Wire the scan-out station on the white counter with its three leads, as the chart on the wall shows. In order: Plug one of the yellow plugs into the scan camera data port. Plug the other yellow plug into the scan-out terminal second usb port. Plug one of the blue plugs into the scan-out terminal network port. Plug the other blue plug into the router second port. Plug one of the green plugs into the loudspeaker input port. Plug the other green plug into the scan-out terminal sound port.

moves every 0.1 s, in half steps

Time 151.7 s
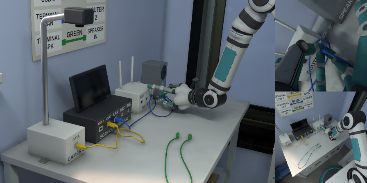C517 R532619614430525567495592461004t500491645i589471645m509512647r495505644l411471645e602509544

R506498536496490495500
R500498528498492496500
R493500515
R490500501
R490500489
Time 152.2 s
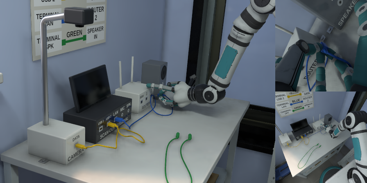C517 R531620619427527563499591459004t500491645i589471645m509512647r495505644l411471645e605510547

R489498479
R489498475
R489498472
R488498469
R488498469
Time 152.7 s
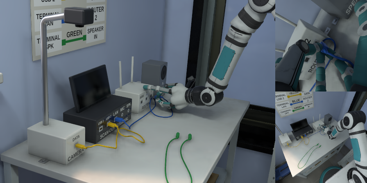C517 R527620611427527563499591459004t500491645i589471645m509512647r495505644l411471645e602509544

R488498469
R487498471
R487498471
R492496474502500501500
R497494477
